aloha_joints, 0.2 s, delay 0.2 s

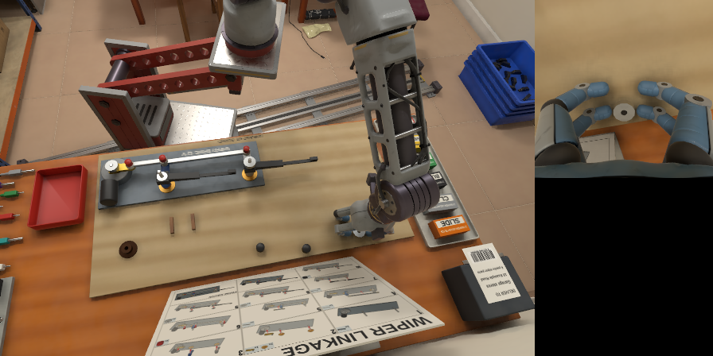R joints 59 54 77 3 54 -67, 637 -558 809, -1 9 -100, 99 11 0, 35, tips 19 -26 131, 18 25 131, -18 25 130, -18 -25 130. Torso joints 381. Base. Camera 405 -814 1508, 0 46 -89, 99 11 5
[1.032, 0.949, 1.337, 0.045, 0.944, -1.173, 0.28, 0.019, -0.026, 0.131, 0.018, 0.025, 0.131, -0.018, 0.025, 0.130, -0.018, -0.025, 0.130, 0.381, 0.000, 0.000, 0.000]

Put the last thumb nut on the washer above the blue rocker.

[1.027, 0.936, 1.365, 0.007, 0.858, -1.145, 0.28, 0.019, -0.026, 0.131, 0.018, 0.026, 0.131, -0.018, 0.027, 0.131, -0.018, -0.026, 0.131, 0.381, 0.000, 0.000, 0.000]
